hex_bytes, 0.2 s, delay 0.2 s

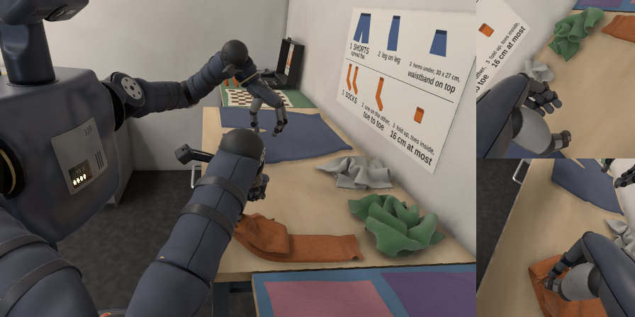R 17 404 550, 0 100 0, 17 0 99, 0, tips 15 39 125, 16 54 126, 6 45 63, -10 43 56, -22 42 51. L 91 320 828, 0 100 0, -96 0 29, 35, tips 15 -22 124, 21 -72 125, 4 -72 125, -12 -72 122, -28 -74 110. Base. Camera 624, 2 45 89, 100 -4 0

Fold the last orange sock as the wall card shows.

76F80B78B800803818FFF800800800800800800800800800800800800800800800800800800800800800A10800800800800800800800800800800800800800800800800800800
